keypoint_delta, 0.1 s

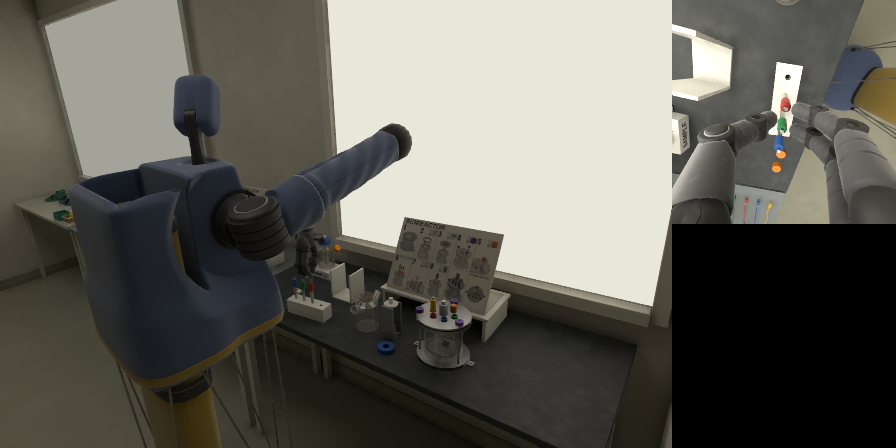R -156 746 1607, 1 100 0, -48 0 -88, 17, tips 0 -20 177, 15 19 178, -15 19 178. Base. Camera 954, -2 33 95, 100 6 0

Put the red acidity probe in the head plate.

R499510499503499505499500497t500496500i500504500m500504500
